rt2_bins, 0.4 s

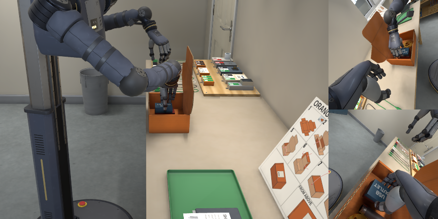R 354 171 893, 0 0 -100, -29 96 0, 47, tips 15 14 124, 21 76 126, 4 76 125, -12 75 121, -28 90 109. L 272 375 1037, 0 1 -100, -85 53 0, 38, tips 15 -20 124, 21 -74 125, 4 -74 125, -13 -74 122, -27 -76 109. Base. Camera 642 -1271 1505, -18 90 -40, 98 21 3

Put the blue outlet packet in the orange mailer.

0 128 128 128 128 128 128 105 129 114 129 128 137 129 128 136 129 128 134 128 128 131 127 128 128 128 128 128 128 154 128 128 128 128 128 128 128 128 128 128 128 128 128 128 128 128 128 128
